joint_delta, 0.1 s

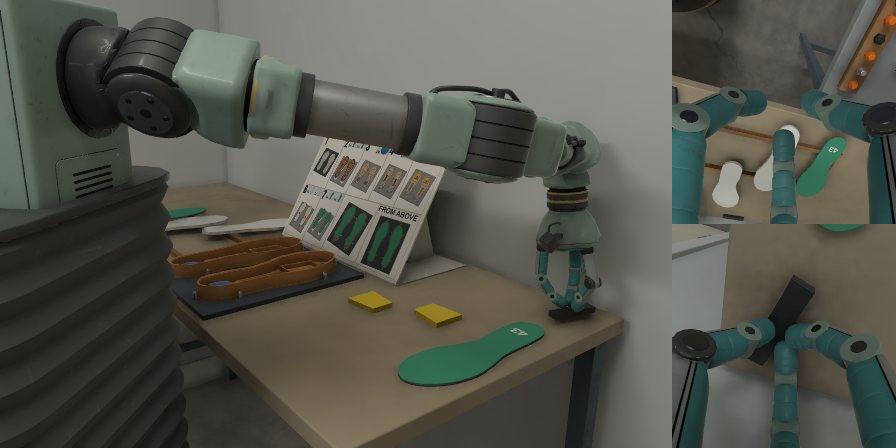R joints 40 76 -44 57 -134 100 95, 355 -727 829, -6 -10 -99, 84 53 -10, 7, tips 0 -16 146, 8 6 145, -7 5 145. L joints 95 57 -76 112 -130 134 101, 440 297 1046, 0 0 -100, -7 100 0, 29, tips 0 23 146, 20 -11 147, -19 -11 147. Torso joints 352. Base. Camera -524 -519 1176, 95 19 -26, 19 -98 -1

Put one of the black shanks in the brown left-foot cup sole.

R512547495620500553513493t500504499i499498499m502497498 L500501500501500500500501t500500501i500500500m500500500 B500500500
